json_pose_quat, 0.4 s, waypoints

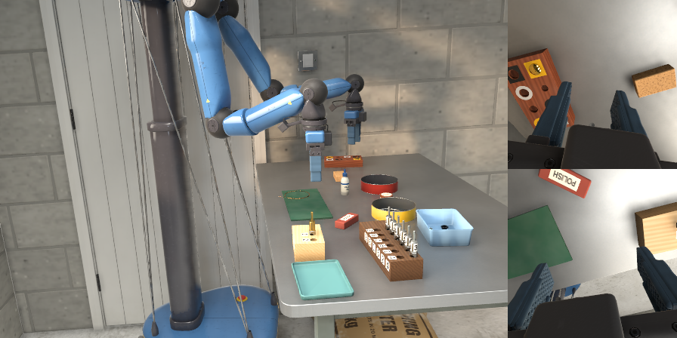R 397 -357 973, 0 0 -100, 0 -100 0, 94. L 568 235 933, 0 0 -100, -45 -89 0, 46. Base. Camera 366 -1647 1340, -11 96 -26, 99 10 -6
{"right": {"position": [0.397, -0.357, 0.973], "rotation": [0.000, -1.000, 0.000, 0.000], "gripper": 0.094}, "left": {"position": [0.568, 0.235, 0.933], "rotation": [0.002, 0.973, -0.230, 0.000], "gripper": 0.046}, "base": [0.000, 0.000, 0.000]}

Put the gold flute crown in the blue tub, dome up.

{"left": {"position": [0.589, 0.328, 0.883], "rotation": [0.000, 0.928, -0.372, 0.000]}}
